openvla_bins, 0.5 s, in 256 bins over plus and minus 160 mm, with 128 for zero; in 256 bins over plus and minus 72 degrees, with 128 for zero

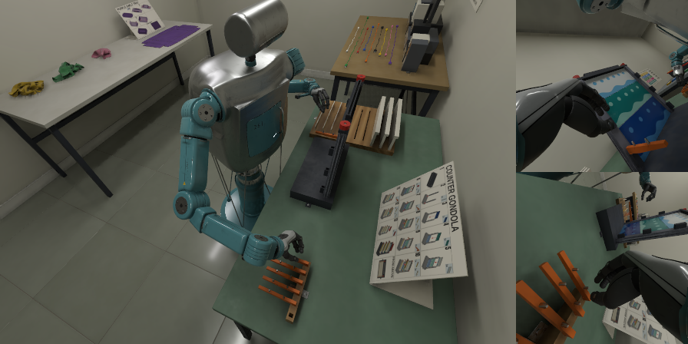R 134 281 805, 53 71 46, 41 -69 60, 17, tips 15 31 124, 24 63 125, 7 63 125. L 329 -316 1169, 26 95 -20, -9 23 97, 19, tips 15 -30 124, 23 -63 125, 6 -64 125. Base. Camera 1600, -5 -67 -74

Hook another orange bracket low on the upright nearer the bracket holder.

133 135 131 128 128 128 44 128 128 128 128 128 128 128 128 128 128 128 128 128 128 128 51 128 128 128 128 128 128 128 128 128 128 128 128
